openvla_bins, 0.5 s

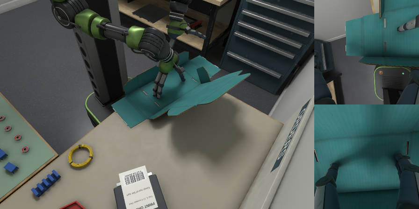R 56 -77 843, 9 73 68, -77 48 -42, 126, tips 0 -77 145, 12 74 147, -12 76 146. L 131 -244 908, 41 68 61, -80 59 -11, 126, tips 0 104 126, 12 -102 129, -12 -102 129. Base. Camera 1447, 2 -62 -78

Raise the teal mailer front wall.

128 128 128 128 128 128 241 128 129 128 128 128 128 128 127 128 140 141 129 131 120 130 255 128 127 128 128 128 128 128 128 128 128 128 128
